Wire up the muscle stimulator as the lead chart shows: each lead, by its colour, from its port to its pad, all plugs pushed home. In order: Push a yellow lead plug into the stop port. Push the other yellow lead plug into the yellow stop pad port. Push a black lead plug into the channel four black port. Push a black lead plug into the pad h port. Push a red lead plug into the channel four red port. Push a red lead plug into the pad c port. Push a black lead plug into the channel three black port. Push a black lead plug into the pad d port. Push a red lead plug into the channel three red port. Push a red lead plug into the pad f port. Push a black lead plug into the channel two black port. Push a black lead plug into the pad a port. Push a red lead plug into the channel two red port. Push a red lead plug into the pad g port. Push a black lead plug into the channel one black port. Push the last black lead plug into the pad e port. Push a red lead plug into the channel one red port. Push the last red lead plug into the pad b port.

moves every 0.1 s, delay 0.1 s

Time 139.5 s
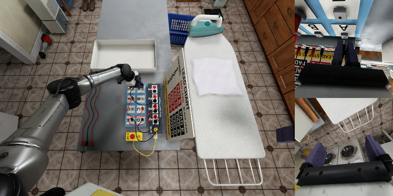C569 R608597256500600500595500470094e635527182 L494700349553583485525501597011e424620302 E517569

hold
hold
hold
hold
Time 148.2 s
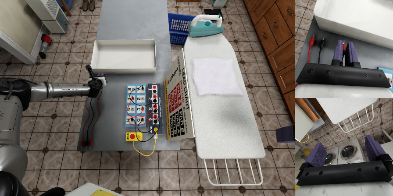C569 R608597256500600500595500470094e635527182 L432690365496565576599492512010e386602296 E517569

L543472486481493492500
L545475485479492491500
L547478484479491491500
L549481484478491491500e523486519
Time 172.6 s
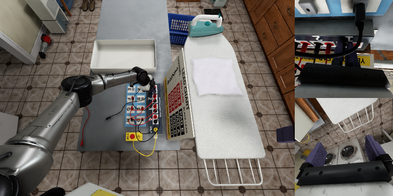C569 R608597256500600500595500470094e635527182 L514700342545588489525499597010e436619304 E517569

hold
hold
hold
L498495500
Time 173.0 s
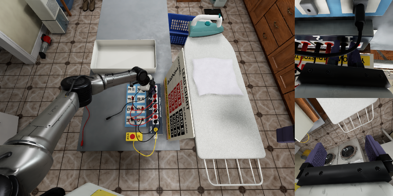C569 R608597256500600500595500470094e635527182 L513700342545588489525499597021e436619304 E517569

L494486501e489489507
L489474503499500501500
L484463504499499503500
L479457502499496508500
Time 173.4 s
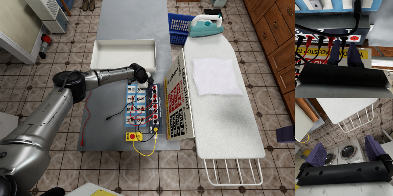C569 R608597256500600500595500470094e635527182 L509689343543589488525501597021e427612308 E517569

L474454499498493514500
L468458493497492519500
L462468485497491522500e479466508
L459483476496489523500e482472505
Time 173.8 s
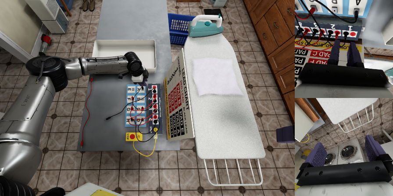C569 R608597256500600500595500470094e635527182 L495672340520597490512508599021e417596313 E517569

L458496470496489524500
L460505467496489525500
L462510465496489525500
L464513466496489525500
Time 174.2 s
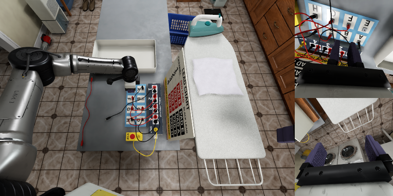C569 R608596256500600500595500470094e635527182 L477672326486598485490513599021e412591313 E517569

L465516467496489525500
L465519468496489525500e507509499
L465522468496489525500e508512498
L466525470497489525500e509518496
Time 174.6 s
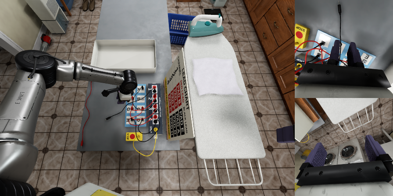C569 R608597256500600500595500470094e635527182 L461680313455586475469511594021e415596312 E517569

L466530472497489524500e511524494
L469533477497490521500
L476533483497492517500
L483530488498495512500
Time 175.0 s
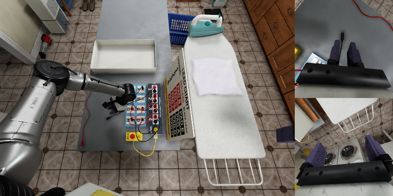C569 R608597256500600500595500470094e635527182 L448694302435566463453502588021e419607309 E517569

L490525494500498506500
L495518498
L498512499
L500506499
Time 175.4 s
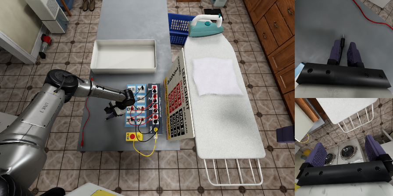C569 R608597256500600500595500470094e635527182 L445703300432563462451500587021e422613306 E517569

L500502500
hold
hold
hold
L491505495
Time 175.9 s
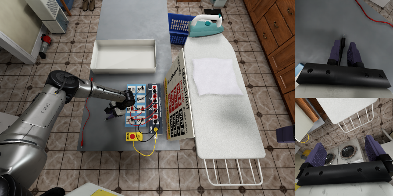C569 R608597256500600500595500470094e635527182 L445703300432563462451500587021e423614306 E517569

L482510490500499500500
L484513491
L493512496
L500509499
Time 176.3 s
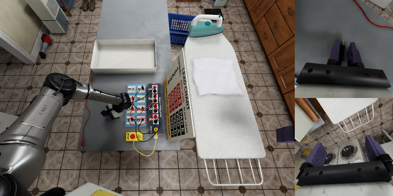C569 R608597256500600500595500470094e635527182 L439708297432563462450500587021e420616304 E517569

L500505500
hold
hold
L500501500500500500478
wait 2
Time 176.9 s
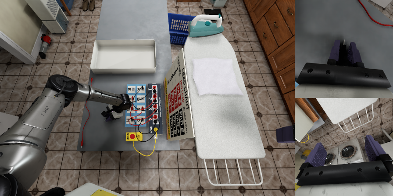C569 R608597256500600500595500470094e635527182 L439709297432563461450500587021e420617304 E517569

hold
hold
hold
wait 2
L500490501499501498500e495490505
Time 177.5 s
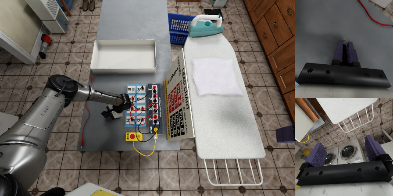C569 R608597256500600500595500470094e635527182 L440709297432563461450500587010e420617304 E517569

L501479503498502495500e488481508
L504470510496503489500e479474509
L508465514494505483500
L512462519493506478500
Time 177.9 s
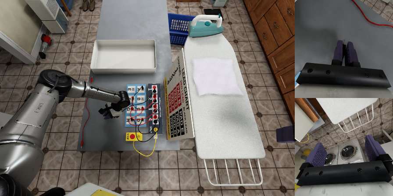C569 R608597256500600500595500470094e635527182 L441699300439569461455510589010e412607307 E517569

L515462523493505475500
L517466527494505473500
L519471529496505473500
L521476532498504473500
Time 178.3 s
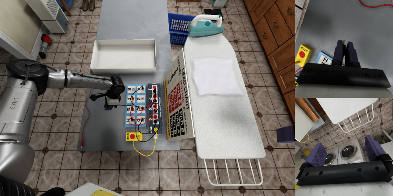C569 R608596256500600500595500470094e635527182 L448683311466584458472533590010e400596307 E517569

L522480535500503472500e487489497
L521486537503503472500e491494497
L522491539505503472500e495501497
L523497540506503473500e501508498
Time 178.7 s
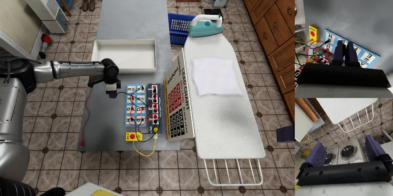C569 R608597256500600500595500470094e635527182 L458675327502592461493539592010e397593306 E517569

L523503541508503474500e505513498
L523511540511504474500e510519498
L522520537512505475500
L518532529512505478500
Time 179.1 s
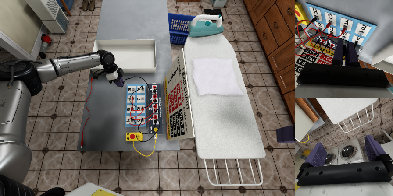C569 R608596256500600500595500470094e635527182 L468677344536589471512526596010e401601305 E517569

L515540520512504480500
L511541510512504483500
L508537503510504488500
L508529496506502493500
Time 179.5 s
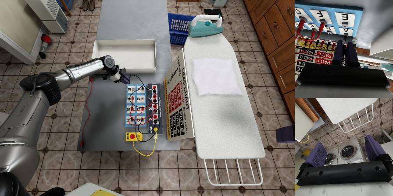C569 R608597256500600500595500470094e635527182 L474693352559579482524504597010e410617301 E517569

L510520492
L508511492
L506504494
L503501496
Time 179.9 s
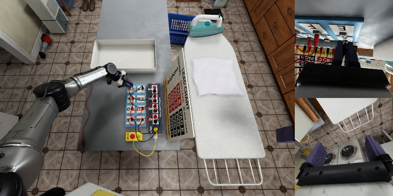C569 R608597256500600500595500470094e635527182 L477700350562577484525500597010e412621299 E517569

Le499497502
hold
hold
hold
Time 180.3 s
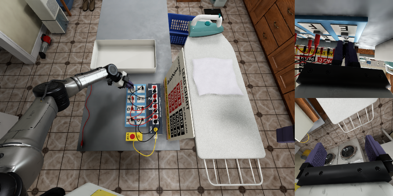C569 R608597256500600500595500470094e635527182 L478700349562577484525500597010e412620299 E517569

L499501500
L499503500
L500505500
L500505500
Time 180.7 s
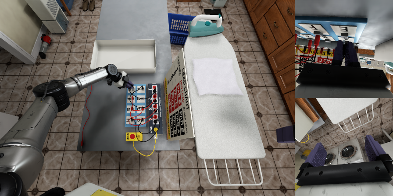C569 R608597256500600500595500470094e635527182 L477701349562577484525500597010e413621299 E517569

L500506499
L500508499
L500511499
L500512499
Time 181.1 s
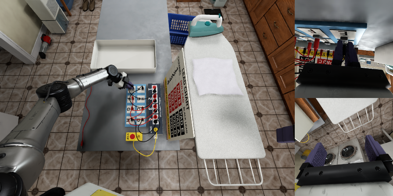C569 R608597256500600500595500470094e635527182 L477704349562577484525500597010e415622298 E517569

L500510499
L500506499
L500502499
L500500499
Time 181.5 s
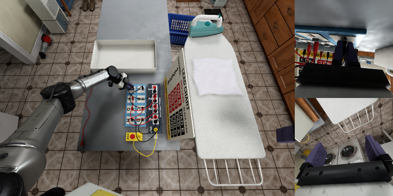C569 R608597256500600500595500470094e635527182 L478706349562576484525500597010e416623298 E517569

L500499499
hold
hold
L500499499500501500514
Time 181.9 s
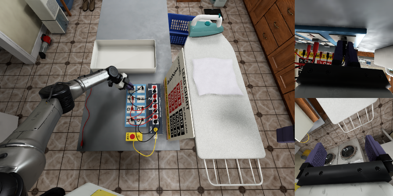C569 R608596256500600500595500470094e635527182 L477705349562577484525499597010e416623298 E517569

L500499499500501500511
hold
hold
hold
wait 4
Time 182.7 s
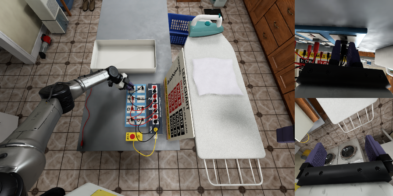C569 R608597256500600500595500470094e635527182 L477705349562577484526500597021e416623298 E517569

hold
L498494501
L494485502
L488473504501500501500
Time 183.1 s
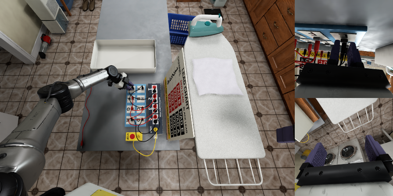C569 R608597256500600500595500470094e635527182 L476702349562577484526500597021e413621299 E517569

L482463505503500504500e466472505
L479459506507501509500e464462508
L477458507512503516500
L474462506515505521500
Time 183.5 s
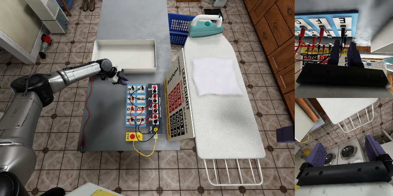C569 R608597256500600500595500470094e635527182 L468685352549587492528492596021e398606302 E517569

L470468506517506522500
L466477506516507522500
L462485505516509523500
L461492505516511523500
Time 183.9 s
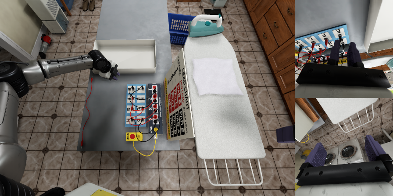C569 R608597256500600500595500470094e635527182 L453674355518598513543480588021e388592302 E517569

L462498504515512522500
L463502504515513522500
L464505504515514521500
L465507504515516520500e491497494
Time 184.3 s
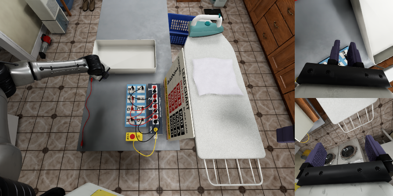C569 R608597256500600500595500470094e635527182 L436674356491593535566479572021e384589299 E517569

L465509503515517519500
L466510504516518517500
L468513503516518516500
L469515504516518515500
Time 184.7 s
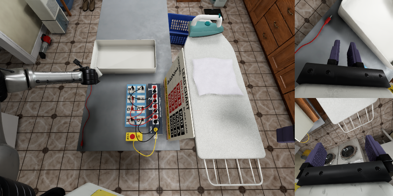C569 R608597256500600500595500470094e635527182 L421679358481578560587486547021e379590295 E517569

L470518505516519513500
L472522506516519512500
L475525507516519510500
L481526507514517508500
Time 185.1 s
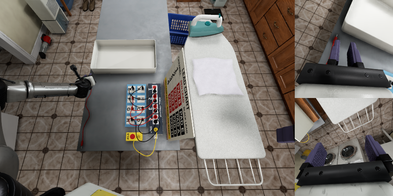C569 R608597256500600500595500470094e635527182 L409688361489557581598495517021e376597290 E517569

L486526505512514506500
L491524504509510503500
L495522503504505501500
L497517503e512513503
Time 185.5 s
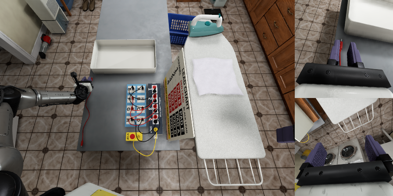C569 R608597256500600500595500470094e635527182 L404699363499546589600500501021e380607288 E517569

L499512502501500500500e510509503
L500507501
hold
hold
